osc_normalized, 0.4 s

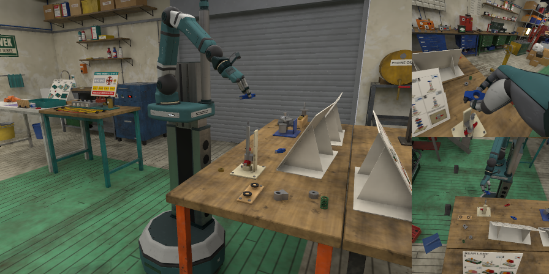R 142 533 346, -36 39 -85, 74 68 0, 12, tips 15 28 124, 15 64 125, 7 45 62. Base. Camera 1168 1056 471, -78 -57 -26, -58 81 -2

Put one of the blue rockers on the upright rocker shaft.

[0.140, -0.144, -0.359, -0.059, -0.054, -0.020, 1.00, 0.000, 0.000, 0.000, 0.000, 0.000, 0.000, 0.000, 0.000, 0.000, 0.000, 0.000, 0.000]
